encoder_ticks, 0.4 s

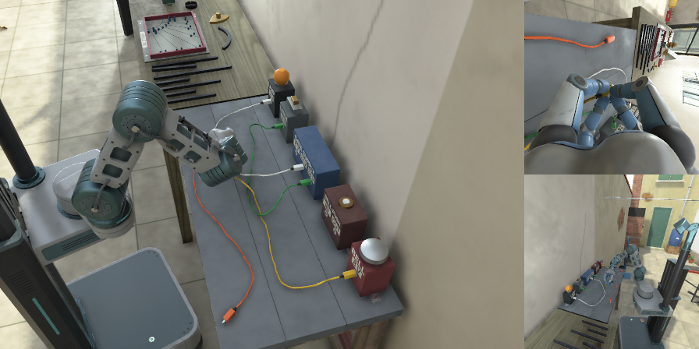R joints 77 -46 23 123 -65 30 -22, 449 -52 100, 22 79 -58, 79 20 58, 8, tips 0 -18 156, 8 0 151, 0 9 151, -18 0 156. Torso joints 514. Camera 48 -985 990, 36 60 -71, 86 -52 0
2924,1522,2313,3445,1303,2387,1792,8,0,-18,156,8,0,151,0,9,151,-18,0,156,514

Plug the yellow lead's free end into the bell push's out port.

3033,1524,2279,3474,1334,2324,1834,0,0,7,140,-19,0,130,0,-18,130,20,0,128,514
